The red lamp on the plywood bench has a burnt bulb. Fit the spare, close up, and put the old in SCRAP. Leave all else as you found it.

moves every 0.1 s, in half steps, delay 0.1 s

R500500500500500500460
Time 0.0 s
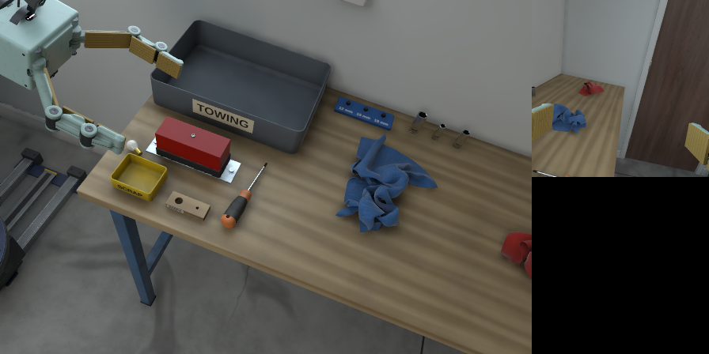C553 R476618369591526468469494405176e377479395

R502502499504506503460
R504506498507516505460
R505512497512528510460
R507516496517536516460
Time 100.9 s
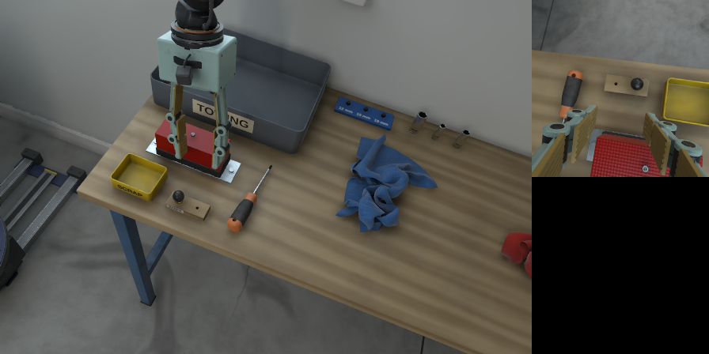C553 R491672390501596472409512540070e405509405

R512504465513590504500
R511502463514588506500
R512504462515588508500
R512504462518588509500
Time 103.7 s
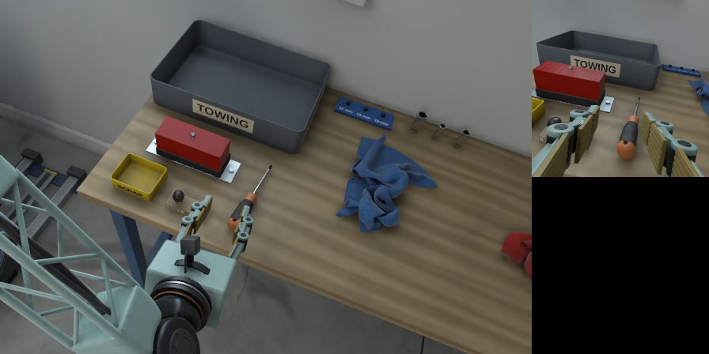C553 R507678358524539589597500474057e414559320

R531560538539526485500
R522560527528522488500
R511546512514514493500
R504538504
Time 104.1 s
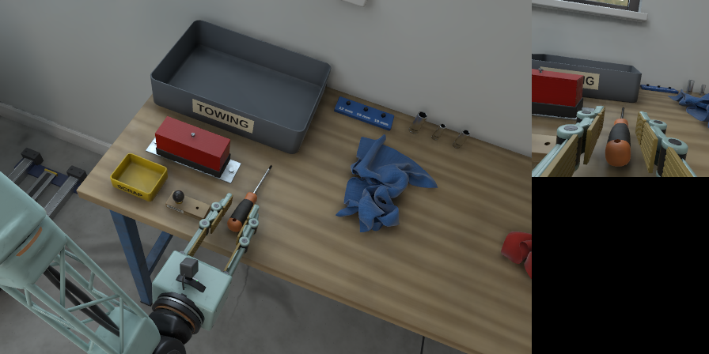C553 R513689366538514591592501461048e420583320

R500522500502502499500
R500508500
hold
hold
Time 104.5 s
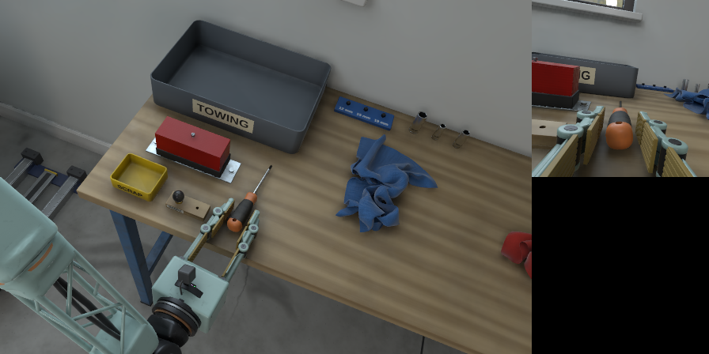C553 R514695367542508590591500458048e421589319

R500500500500500500460
R500500500500500500460
R500500500500500500460
R500500500500500500460
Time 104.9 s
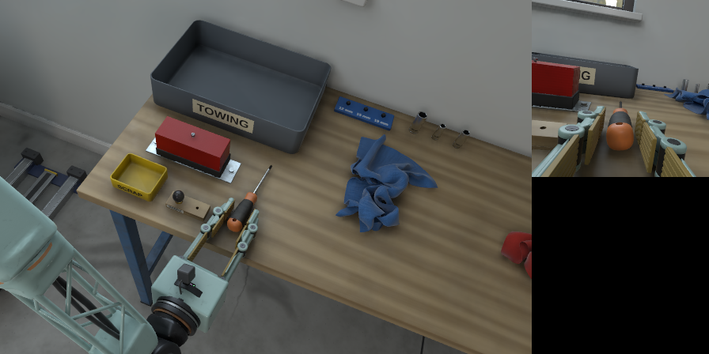C553 R514695367542509590591500458041e421589319

hold
hold
R500498500
R502486499
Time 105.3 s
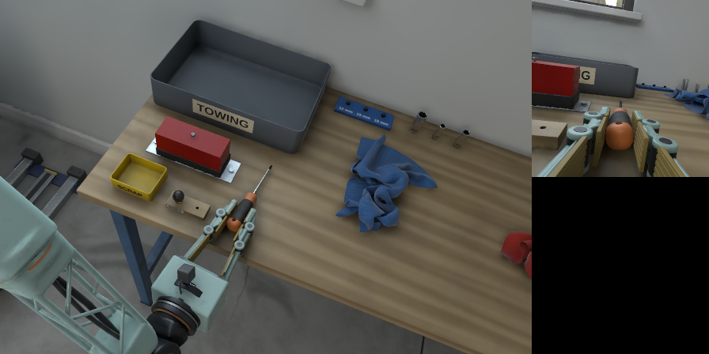C553 R514695367542509590591500458032e421589320

R504466498496498497500
R513432495486488485500
R525404492476476470500
R531392491468468463500
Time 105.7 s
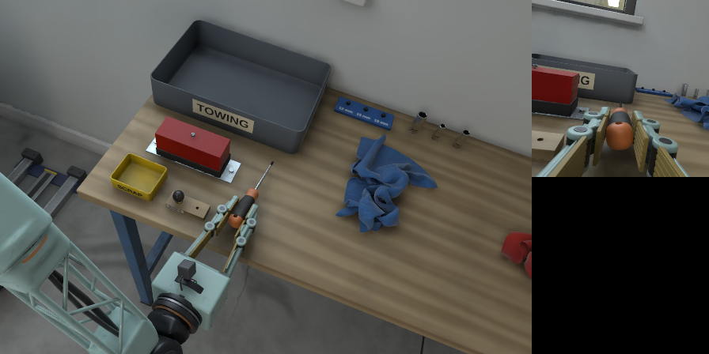C553 R515688367541510591591494459032e420583320

R530394494465468457500
R522406500466468454500
R513420504465468453500
R506430508466464450500
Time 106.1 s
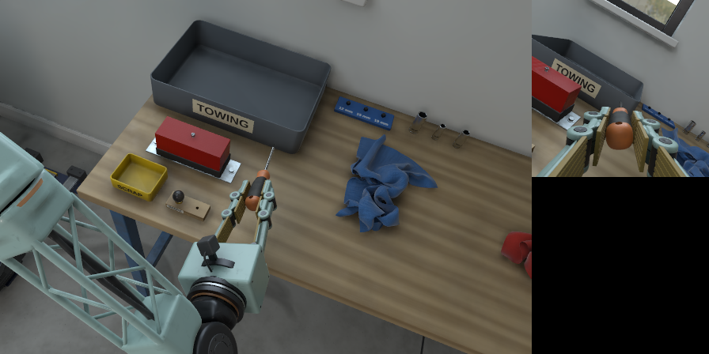C553 R521667365523525594591460488032e420571324

R503436510466462450500
R501442515466458450500
R496446520467454447500
R494452523469452446500
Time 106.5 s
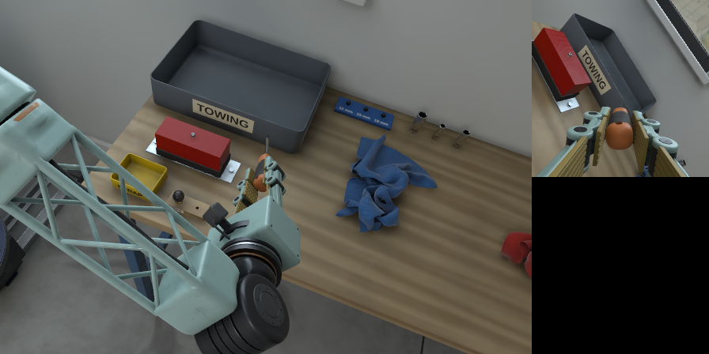C553 R522653367509542590569432525032e419559331

R492456524471448447500
R488460529472444449500
R487462531473442451500
R484464535474440453500
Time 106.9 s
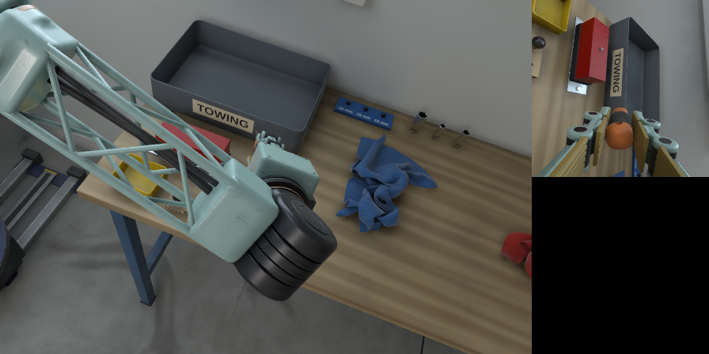C553 R521645371499558582529422556032e419548341

R481468534476438452500
R479470538478434455500
R476472537478432457500
R477472539479432459500
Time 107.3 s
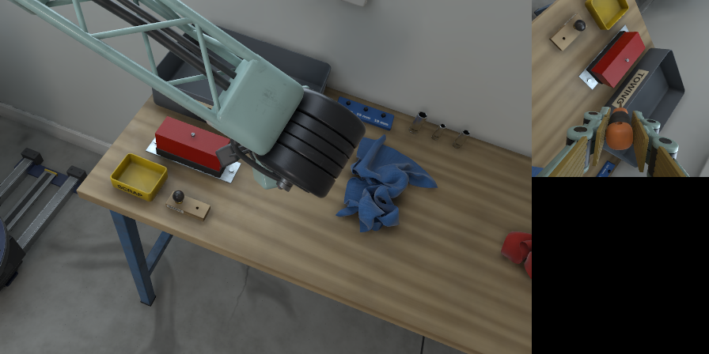C553 R516637379489575565467435569032e418536353

R472474541482430460500
R469476540483428462500
R466478539482428464500
R464478540481426467500
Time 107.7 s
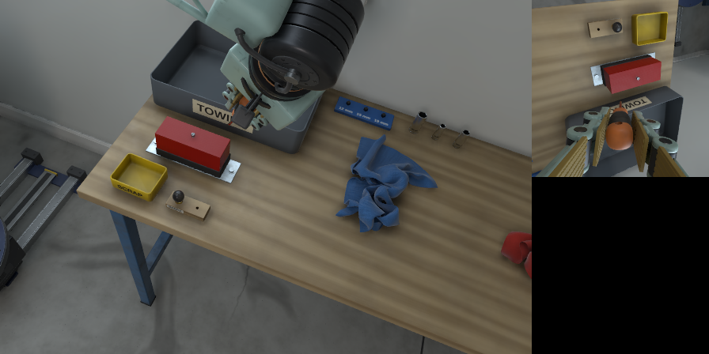C553 R511632387485587548420461546032e413522367

R463480541482426469500
R460484540483424471500
R457486539484424472500
R455486539483422475500
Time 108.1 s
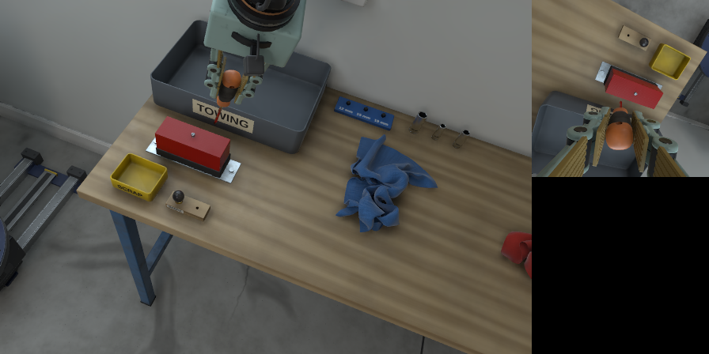C553 R503628396486595529401486499032e404507381

R453488539482422478500
R450490539483422479500
R450494534484424481500
R452504529484430486500
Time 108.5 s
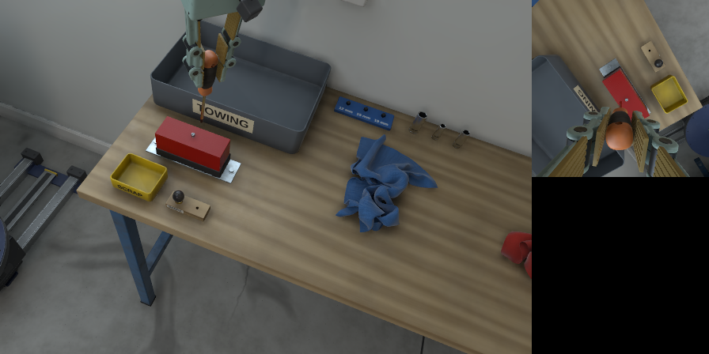C553 R493626404493599511416500446032e392492393

R459518525486440489500
R477530516490464494500
R491534504497488499500
R500526500
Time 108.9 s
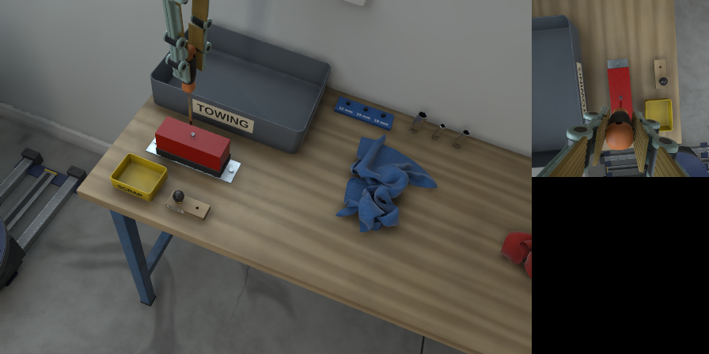C553 R485629409501600499446500416032e383485401

R502514499
R500502500
hold
hold
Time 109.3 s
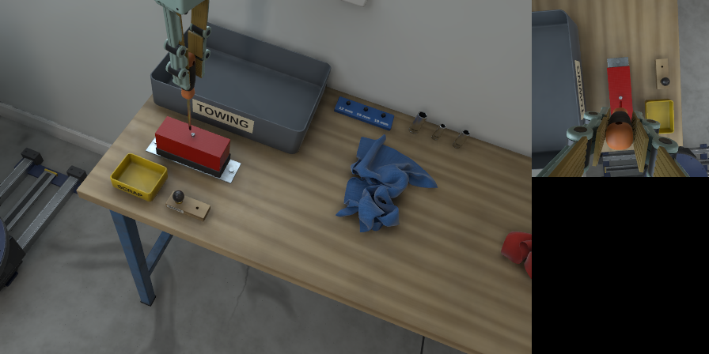C553 R485633409500600500446500416032e385486400

hold
R505504497500506500500
R511508495500512500500
R509510496
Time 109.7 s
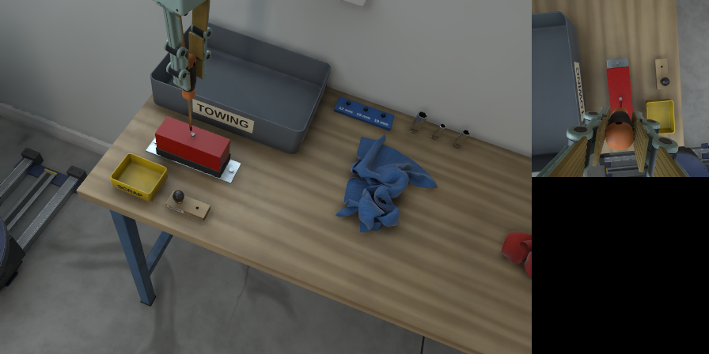C553 R485633409500600500445500417032e385486400

R504510498
R500512500
R500514500499506498500
R498508501500534500500
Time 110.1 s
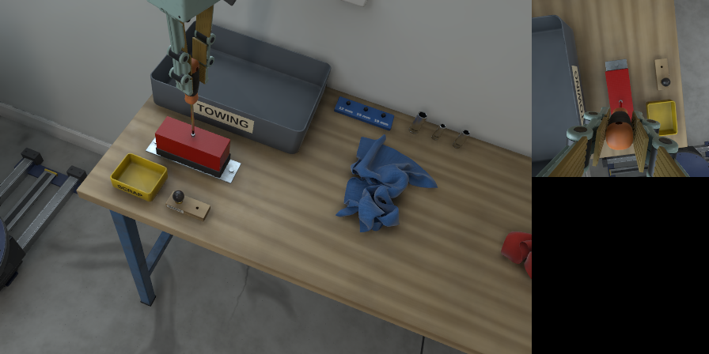C553 R486636408500600500441500419032e387488400

R500506500500564500500
R500506500500580500500
R500506500500584500500
R500506500500586500500
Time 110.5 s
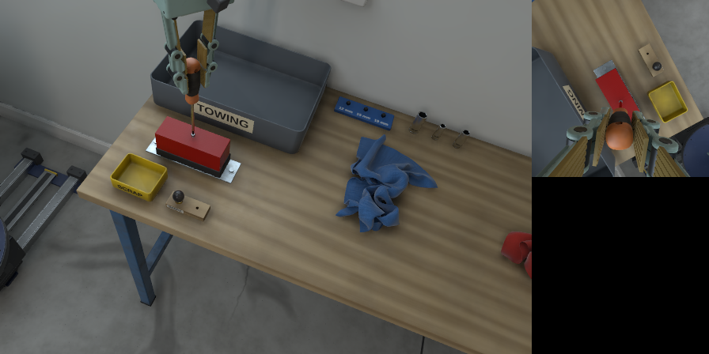C553 R486636408500600500412500453032e387488400

R500506500502584499500
R500506500502584499500
R498506501502584499500
R500506500502584499500
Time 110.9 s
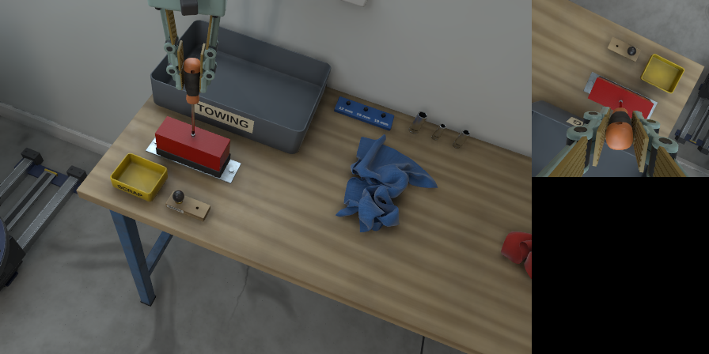C553 R486636408500600500401500513032e387488400

R500506500502584499500
R500506500502584499500
R500506500500584500500
R500506500500584500500
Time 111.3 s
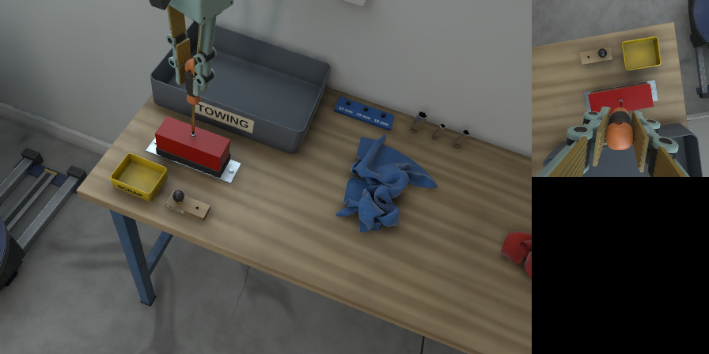C553 R486636408500600500426500567032e387488400

R500506500502584499500
R500506500502584499500
R500506500502584499500
R498506501500584500500
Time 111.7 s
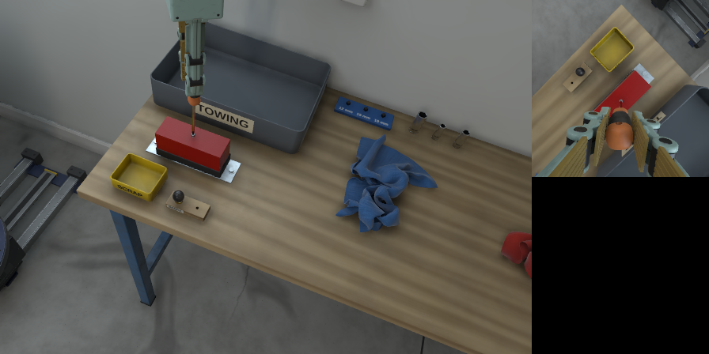C553 R486636408500600500478500598032e387488400

R498506501499584498500
R498506501502584499500
R500506500502584499500
R502506499502584499500
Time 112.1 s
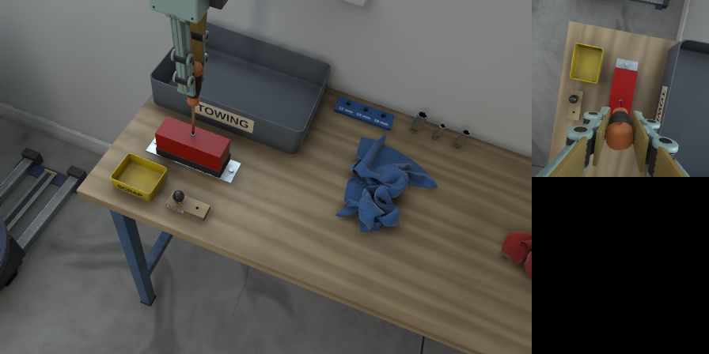C553 R486636408500600500537500593032e387488400

R501506502500584500500
R500506500500584500500
R500506500501584497500
R500506500501586497500
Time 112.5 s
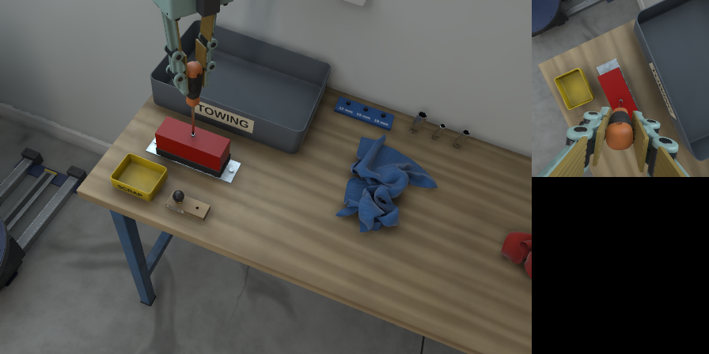C553 R486636408499600500584501555032e387488400

R501506502501584497500
R501506502500584500500
R500506500501584497500
R500506500501584497500
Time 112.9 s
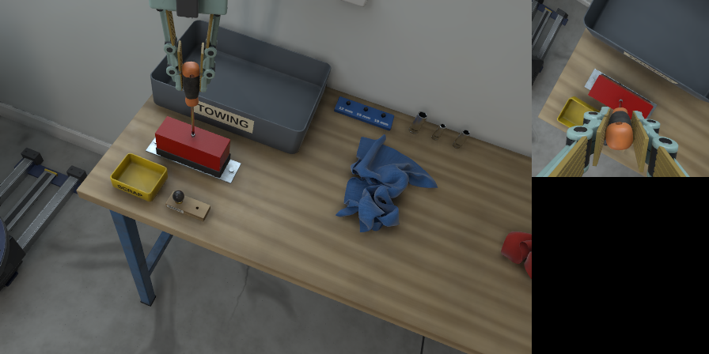C553 R486636408499600500600501504032e387488400

R500506500502584499500
R503506501500584500500
R503506501500584500500
R500506500499584498500
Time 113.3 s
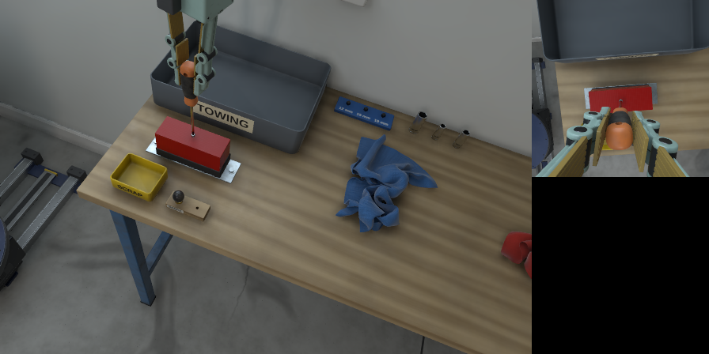C553 R486636408499600500580500440032e387488400

R500506500501584497500
R500506500501578497500
R502506499500550500500
R502506499500520500500
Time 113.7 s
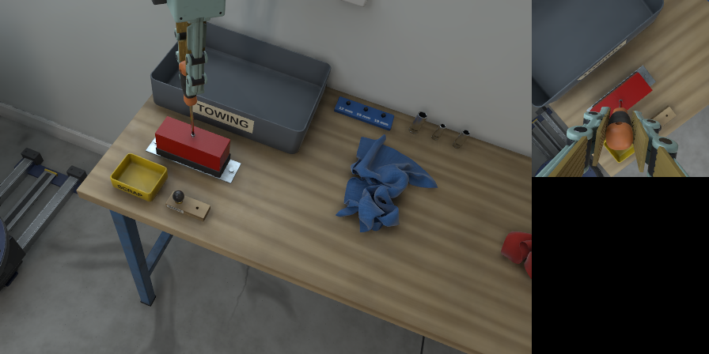C553 R486636408500600500539500408032e387488400

R500506500
hold
R500504500
R500496500
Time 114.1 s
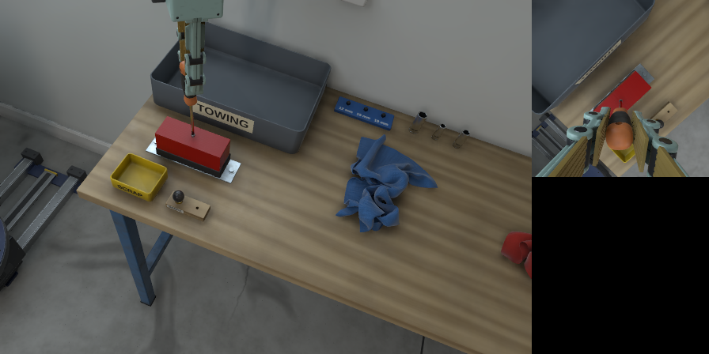C553 R486636408500600500531500405032e387488400

R500490500499494498500
R500488500499466498500
R500494500500436500500
R500500500501420502500
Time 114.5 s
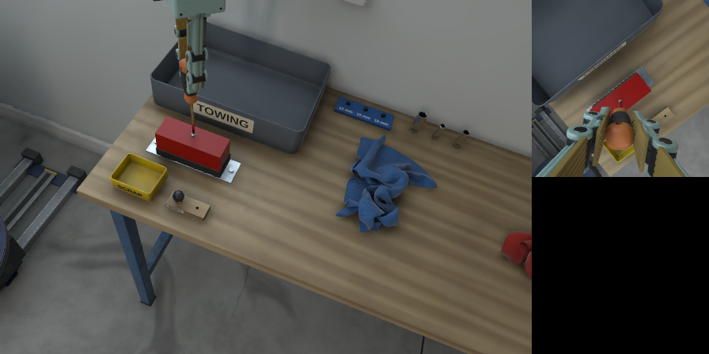C553 R486635408501600500546500411032e386487400

R499500498501418502500
R499498498500420500500
R500500500500418500500
R500500500500418500500
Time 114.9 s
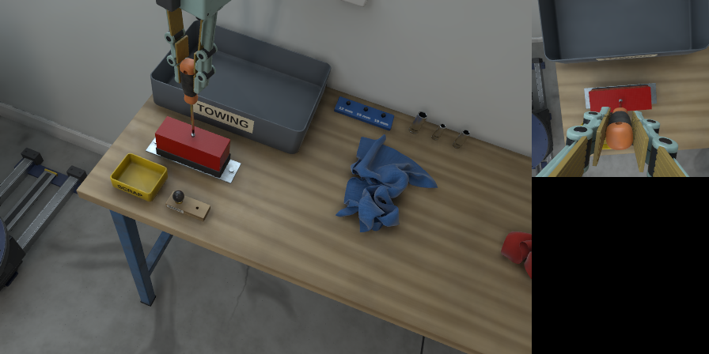C553 R486635408500600500588500453032e386487400

R500500500500418500500
R499500498500420500500
R500500500500418500500
R500500500500418500500
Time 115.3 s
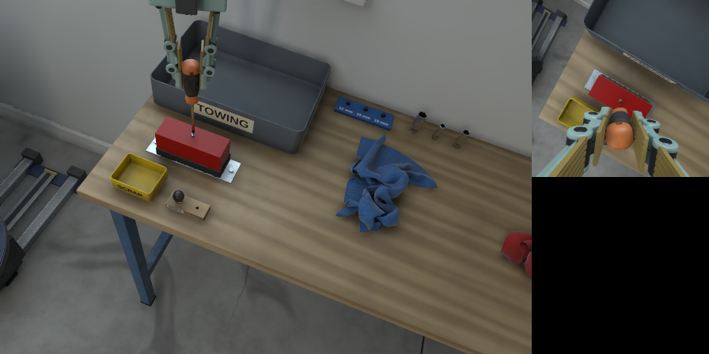C553 R486635408500600500600500503032e386487400

R500498500500418500500
R500500500500418500500
R502500499500418500500
R502500499500418500500
